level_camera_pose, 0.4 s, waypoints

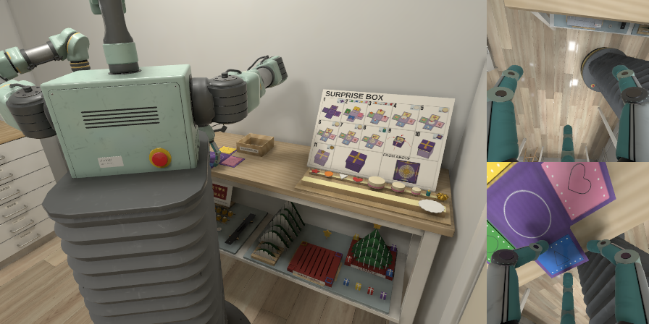R -167 498 1029, 3 100 -3, -2 -3 -100, 68, tips 0 -42 146, 36 21 147, -37 21 147. L -566 287 1044, 0 100 0, 100 0 9, 142, tips 0 82 147, 71 -41 147, -71 -41 147. Base. Camera 1342, -2 44 90, 100 4 0
R458625507503600497498497400068t500500500i500500500m500500500 L359572511500600500600500509142t500500500i500500500m500500500 B500500500

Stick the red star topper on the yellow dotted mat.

R458622507503600497498497400069
